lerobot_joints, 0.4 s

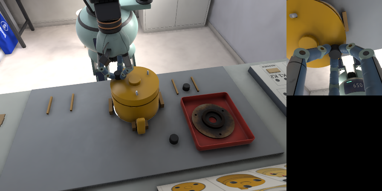R joints -4 20 110 -1 41 140, 442 36 145, 1 0 -100, -71 -71 -1, 19, tips 0 -16 146, 15 11 146, -16 9 147. Torso joints 273. Base. Camera 881 52 518, -66 9 -74, 16 99 -2
{"j1.pos": -4.5, "j2.pos": 20.3, "j3.pos": 110.1, "j4.pos": -0.7, "j5.pos": 41.2, "j6.pos": 140.1, "grip.pos": 14, "thumb_x.pos": 0.0, "thumb_y.pos": -15.8, "thumb_z.pos": 146.1, "index_x.pos": 14.8, "index_y.pos": 10.5, "index_z.pos": 146.3, "middle_x.pos": -16.4, "middle_y.pos": 9.3, "middle_z.pos": 146.7, "t1.pos": 272.8, "forward.pos": 0.0, "left.pos": 0.0, "turn_left.pos": 0.0}

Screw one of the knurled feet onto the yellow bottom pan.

{"j1.pos": -4.5, "j2.pos": 20.3, "j3.pos": 110.2, "j4.pos": -0.9, "j5.pos": 41.1, "j6.pos": 166.8, "grip.pos": 3, "thumb_x.pos": -1.0, "thumb_y.pos": -5.2, "thumb_z.pos": 141.0, "index_x.pos": -1.9, "index_y.pos": 1.8, "index_z.pos": 137.6, "middle_x.pos": -3.5, "middle_y.pos": 4.4, "middle_z.pos": 141.4, "t1.pos": 272.8, "forward.pos": -0.2, "left.pos": 0.1, "turn_left.pos": 0.0}
